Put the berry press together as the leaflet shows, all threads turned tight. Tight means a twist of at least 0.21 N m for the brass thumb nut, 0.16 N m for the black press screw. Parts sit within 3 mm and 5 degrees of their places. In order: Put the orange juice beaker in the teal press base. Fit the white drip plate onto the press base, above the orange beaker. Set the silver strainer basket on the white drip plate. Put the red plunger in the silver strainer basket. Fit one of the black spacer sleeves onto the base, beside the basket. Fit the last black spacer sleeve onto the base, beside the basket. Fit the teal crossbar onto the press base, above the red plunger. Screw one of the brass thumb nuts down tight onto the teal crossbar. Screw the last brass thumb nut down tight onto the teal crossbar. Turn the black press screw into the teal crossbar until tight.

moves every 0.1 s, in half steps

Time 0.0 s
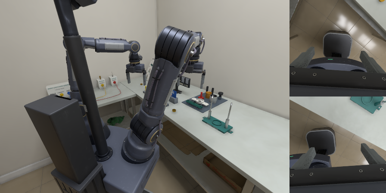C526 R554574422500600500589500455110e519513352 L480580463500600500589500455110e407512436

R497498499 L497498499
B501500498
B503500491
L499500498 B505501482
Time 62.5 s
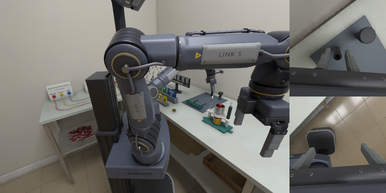C526 R567573323500600500494500400110e489513328 L645634535524597496484500401034e562562504

hold
L497498499
L497498499500500500478
hold
hold
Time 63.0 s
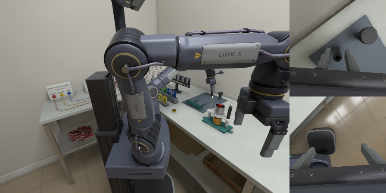C526 R567573323500600500494500400110e489513328 L645635535524597496484500401034e562562504

hold
hold
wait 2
L499498498500500500494
hold
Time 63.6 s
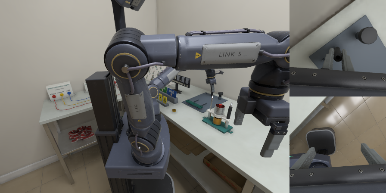C526 R567573323500600500494500400110e489513328 L645635535524597496484500401017e562562504

hold
L497478499
L497456499
L495426496
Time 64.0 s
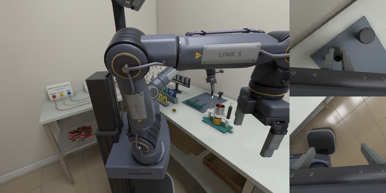C526 R567573323500600500494500400110e489513328 L645631535524597496484500401017e562561503

L489410485500502500500
L474412455500508500500
L457430421500514500500
L448444401500516500500
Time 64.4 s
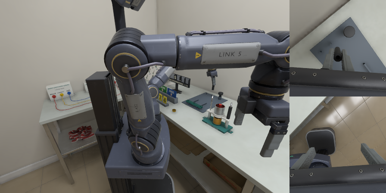C526 R567573323500600500494500400110e489513328 L641615526524597495479500402017e555546500

L445448393500518500500
L446452390498518501500
L444450387498520501500
L443448390500520500500
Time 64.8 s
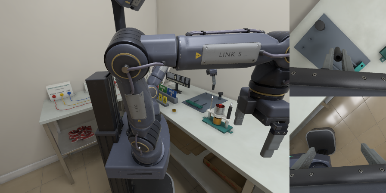C526 R567573323500600500494500400110e489513328 L630604503523597492466500406017e541529493

L444450391500518500500
L445450389498518501500
L446450390499520503500
L446448390499520503500
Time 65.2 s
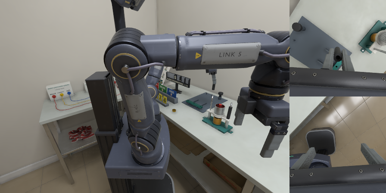C526 R567573323500600500494500400110e489513328 L619594481522597489454500411017e529520487

L443448390500518500500
L445450393500518500500
L445452393498518501500
L450460402498518501500
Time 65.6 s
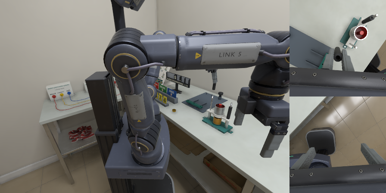C526 R567573323500600500494500400110e489513328 L607584458520597486443500418017e520516484

L456472415500516500500
L473496449
L488516479
L496518498498502501500
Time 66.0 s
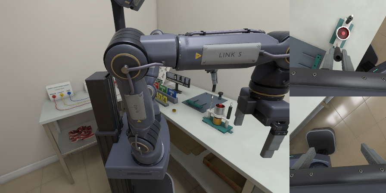C526 R567573323500600500494500400110e489513328 L601582446519597485437501423017e518515483

L498508501
hold
hold
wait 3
L498500504
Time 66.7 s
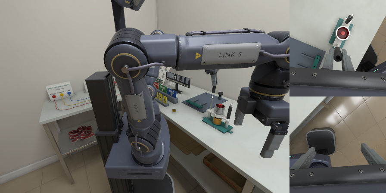C526 R567573323500600500494500400110e489513328 L601583446519597484436500423017e518515483

hold
hold
hold
L497508499
L497516499
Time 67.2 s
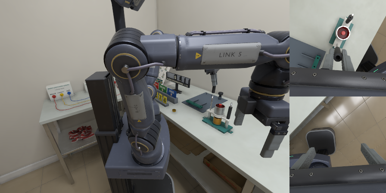C526 R567573323500600500494500400110e489513328 L601584446519597484436500423017e518515483

L498522501
L498522501
L498520501
L498516501
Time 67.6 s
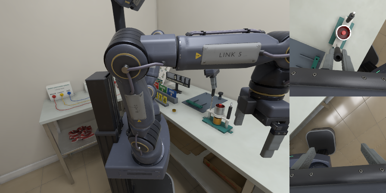C526 R567573323500600500494500400110e489513328 L601589446519597485436500423017e519515483

L498510501
hold
hold
hold
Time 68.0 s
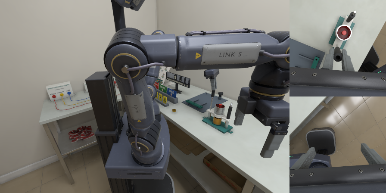C526 R567573323500600500494500400110e489513328 L601590446519597485436500423017e519515483

L497518499
L497540499
L498562501
L498584504
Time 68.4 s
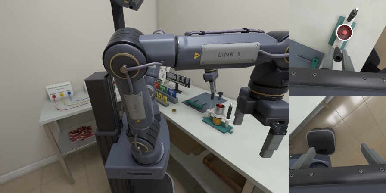C526 R567573323500600500494500400110e489513328 L601599446519597485436500423018e521516483

L498598501
L498576501
L497558499
L497540499
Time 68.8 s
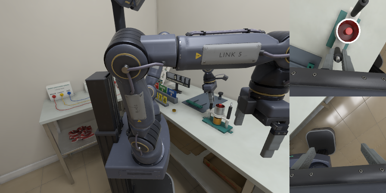C526 R567573323500600500494500400110e489513328 L601614446519597484436500423017e528518483

L498520501
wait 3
L498498501500500500510
L498498501500500500509
hold
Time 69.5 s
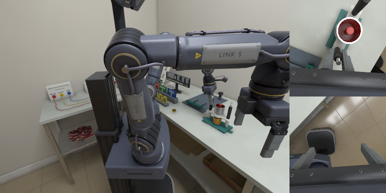C526 R567573323500600500494500400110e489513328 L601616446519597485436500423017e529518483

hold
hold
hold
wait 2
L497478499
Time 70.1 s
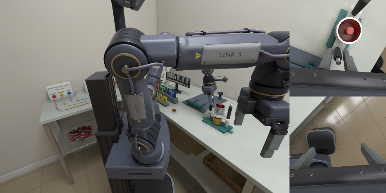C526 R567573323500600500494500400110e489513328 L601616446519597485436500423026e529518483

L497454499
L498420501
L498400504
L494406510
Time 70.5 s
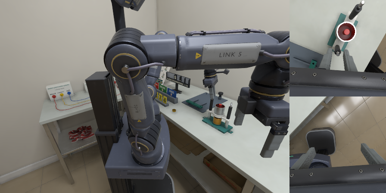C526 R567573323500600500494500400110e489513328 L601601446519597484436500423026e522516483

L492432523502504503516
L489474541505508504500
L487510558506512506500
L481550575507514508500
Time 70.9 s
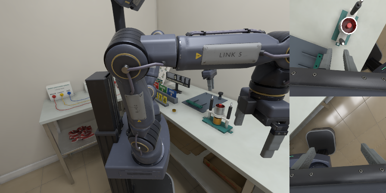C526 R567574323500600500494500400110e489513328 L600594454515598486432500426027e518516484

L479576588509516508500
L477592596510518510500
L478590594509518508500
L478592594509516508500e530520524
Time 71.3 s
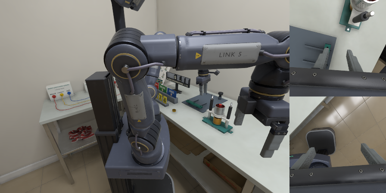C526 R567573323500600500494500400110e489513328 L596612473507599491424500435042e522518487

L478592594511516507500
L480592594511518507500
L480586585510516506500
L484572560509510504500
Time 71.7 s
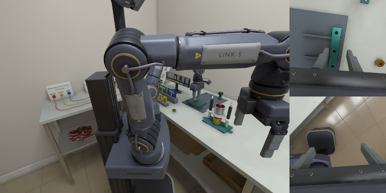C526 R567573323500600500494500400110e489513328 L591631493501600498416500445042e530523493

L493548527505506501500
L498524508
hold
hold
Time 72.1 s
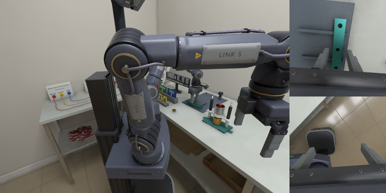C526 R567573323500600500494500400110e489513328 L591638496500600500415500448042e533526494

hold
hold
hold
L499498498
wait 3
L497514499
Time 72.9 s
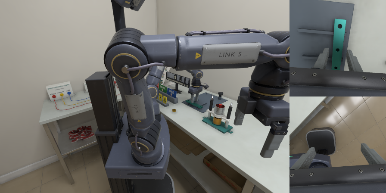C526 R567573323500600500494500400110e489513328 L591638496500600500415500447042e533526494

L497528499
L498536501
L498532501
L498520501
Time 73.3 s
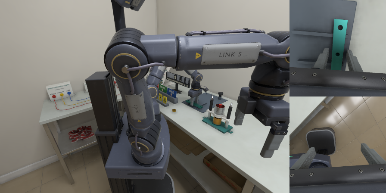C526 R567573323500600500494500400110e489513328 L591645496500600500415500447042e537528495

hold
hold
L499498498500500500478
hold
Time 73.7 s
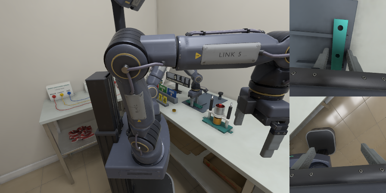C526 R567573323500600500494500400110e489513328 L591646496500600500415500447042e538529495

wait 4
L498498501500500500494
hold
hold
hold
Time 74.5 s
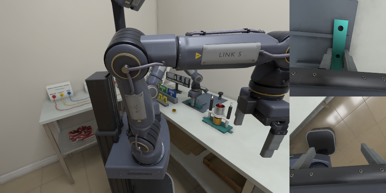C526 R567573323500600500494500400110e489513328 L591646496500600500415500447026e538529495

L497480499
L497456499
L497422499
L499398498
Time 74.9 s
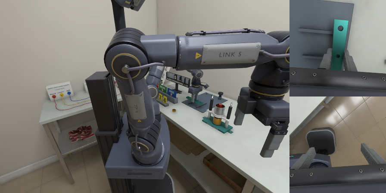C526 R567573323500600500494500400110e489513328 L591634496500600500415500447026e533525494

L501390490
L504396479
L510406457
L518420434
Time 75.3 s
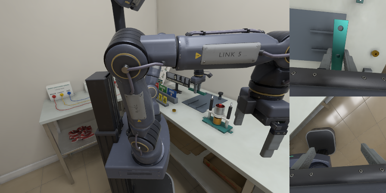C526 R567573323500600500494500400110e489513328 L592614490500600500415500447026e523519490

L524436410
L528446396500502500500
L529450386
L531450385
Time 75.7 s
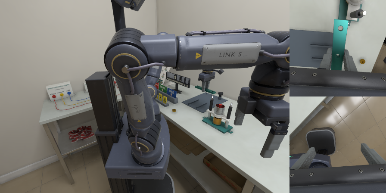C526 R567573323500600500494500400110e489513328 L598603471500600500415500448026e526518486

L531450385
L530450388
L528450389499502498500
L529458394
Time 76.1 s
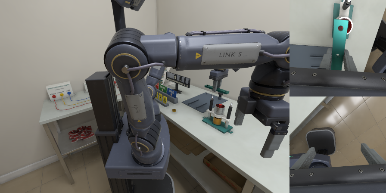C526 R567573323500600500494500400110e489513328 L605592444500600500414500449026e534520479

L522486414
L514520444
L506540474
L500542493
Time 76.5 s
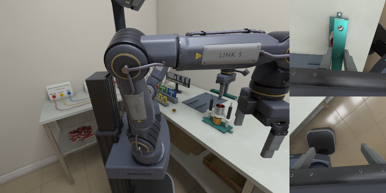C526 R567574323500600500494500400110e489513328 L608596433500600500414500449026e542522473

L498526504
L498508504
hold
L498498501
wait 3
L498498504
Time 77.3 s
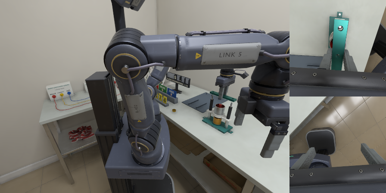C526 R567573323500600500494500400110e489513328 L608599433500600500414500449026e542523473

hold
hold
hold
L497506499500502500500
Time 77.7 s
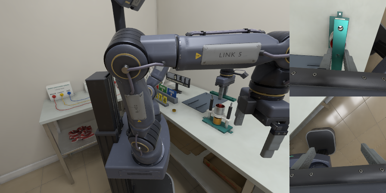C526 R567573323500600500494500400110e489513328 L608599434501600500414500449026e542523473

L499512498
L499516498
L497514499
L497514499
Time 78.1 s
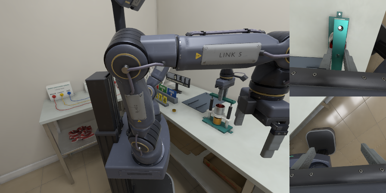C526 R567573323500600500494500400110e489513328 L608602433500600500414500449026e543523473

L498512501
hold
hold
hold
L498512501
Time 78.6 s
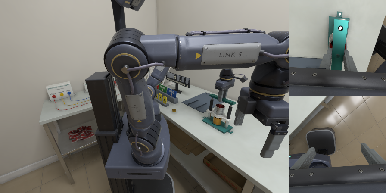C526 R567573323500600500494500400110e489513328 L608604433500600500414500449026e544523473

L498526501
L498528501
L498518501
L498508501
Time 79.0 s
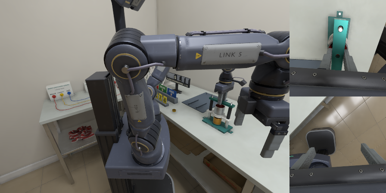C526 R567573323500600500494500400110e489513328 L609609433500600500414500450026e545524473

hold
hold
L498500501500500500510
hold
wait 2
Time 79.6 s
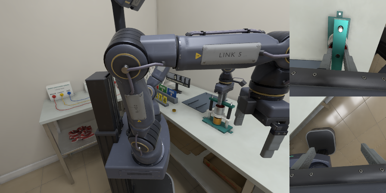C526 R567573323500600500494500400110e489513328 L609609433500600500414500450031e546525473

hold
hold
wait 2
L496472500
L496444500
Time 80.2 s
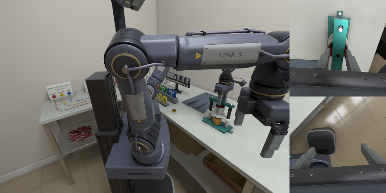C526 R567574323500600500494500400110e489513328 L608608434500600500414500449036e545524473

L497424499
L498426501500502500500
L498450501
hold
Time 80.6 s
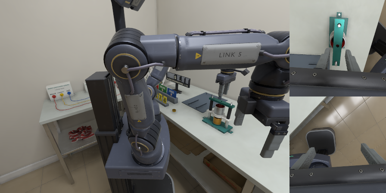C526 R567573323500600500494500400110e489513328 L608594433500600500413500450036e541522473

hold
hold
hold
B500501500
L498498501 B496506500
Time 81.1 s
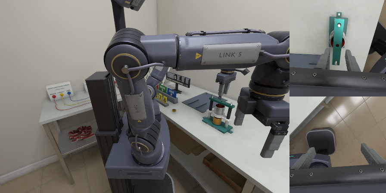C526 R567574323500600500494500400110e489513328 L608594433500600500413500450036e542522473

B489517499
B480529499
B474540499
B469548499
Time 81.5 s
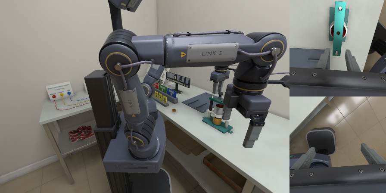C526 R562574331500600500494500400110e482513340 L603594441500600500413500450036e535522484

B467552498
B466552498
B469548499
B473542499
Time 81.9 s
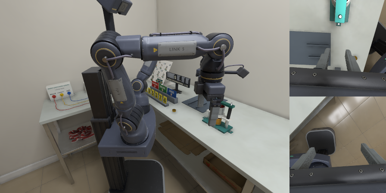C526 R549573354500600500493500400110e469513362 L591594464500600500413500451036e523522506

B479532499
B486521499
B493509500
hold
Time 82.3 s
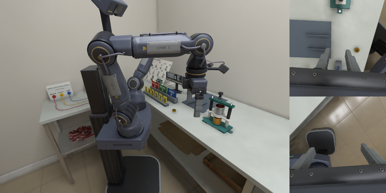C526 R541573367500600500493500400110e463513372 L584594477500600500413500451036e517522516

hold
hold
hold
hold
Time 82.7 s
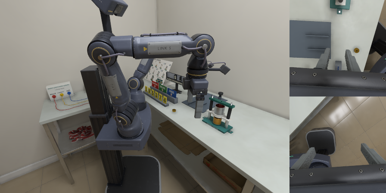C526 R542574366500600500493500400110e463513372 L584594476500600500413500451036e517522516

hold
hold
L492500523500490500510
L487504549500478500500
